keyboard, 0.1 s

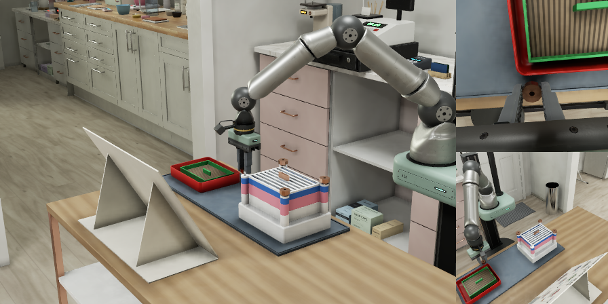R 35 725 1929, 0 100 0, -57 0 82, 24. Base. Camera 771, -1 33 94, 100 2 0

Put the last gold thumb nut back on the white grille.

> r14 s4 q4 x24
